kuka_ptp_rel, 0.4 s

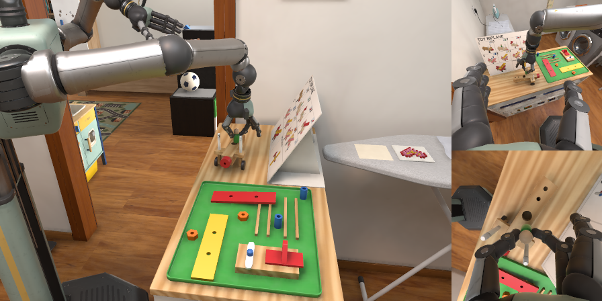R joints 97 3 -110 48 -69 28 136, 666 -7 123, -3 23 -97, 100 7 -1, 16, tips 0 -19 144, 23 78 145, 0 15 146, -23 78 145. L joints 62 76 -14 141 -67 10 -155, 468 184 447, 63 -61 -48, -72 -69 -6, 126, tips 0 76 145, 23 -74 147, 0 -74 147, -23 -74 147. Torso joints 781. Base. Camera 289 -1081 659, 26 84 -47, 95 -30 -1

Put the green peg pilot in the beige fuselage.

R: PTP_REL {A1 -0.83, A2 -3.70, A3 -0.83, A4 -3.72, A5 0.15, A6 0.47, A7 0.21}
R: GRIP(0.6)
